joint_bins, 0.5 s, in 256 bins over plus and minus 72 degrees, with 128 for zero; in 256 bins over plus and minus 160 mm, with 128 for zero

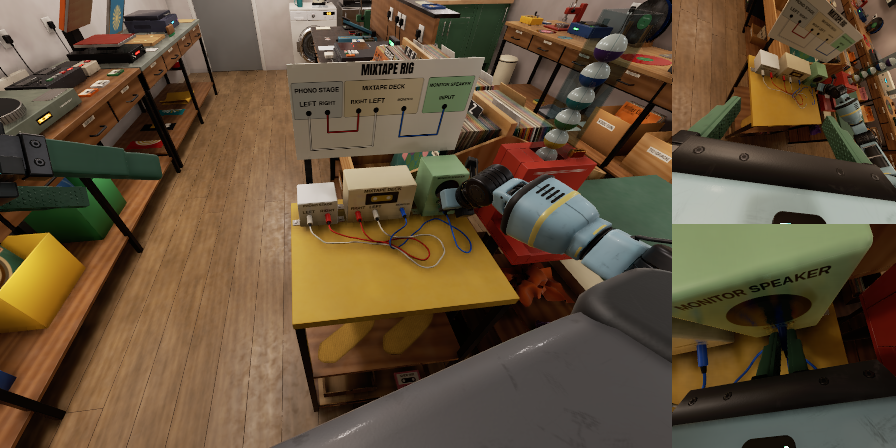R joints 53 57 -40 76 50 -53 27, 594 -535 870, 56 -13 -82, -24 -97 -1, 10. L joints 87 40 -33 135 -103 86 63, 409 97 1249, 53 -63 -56, -48 -77 42, 110. Torso joints 478. Base. Camera 139 -29 1403, 66 -25 -70, -35 -94 0

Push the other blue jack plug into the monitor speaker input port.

129 128 128 128 129 127 127 70 128 128 128 128 128 128 128 255 128 128 128 128
